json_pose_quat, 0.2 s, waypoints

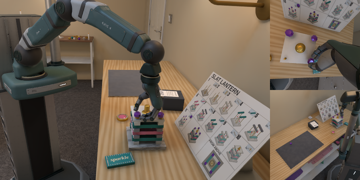R 594 205 161, -56 -22 -80, 74 29 -60, 22, tips 15 28 124, 21 65 126, 4 65 125. Base. Camera 1082 -292 545, -67 63 -39, 67 74 5
{"arm": {"position": [0.594, 0.205, 0.161], "rotation": [0.179, -0.533, -0.784, 0.264], "gripper": 0.022, "thumb": [0.015, 0.028, 0.124], "index": [0.021, 0.065, 0.126], "middle": [0.004, 0.065, 0.125]}, "base": [0.000, 0.000, 0.000]}

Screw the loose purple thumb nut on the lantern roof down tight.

{"arm": {"position": [0.592, 0.208, 0.161], "rotation": [0.143, -0.425, -0.847, 0.285], "thumb": [0.014, 0.029, 0.124]}}
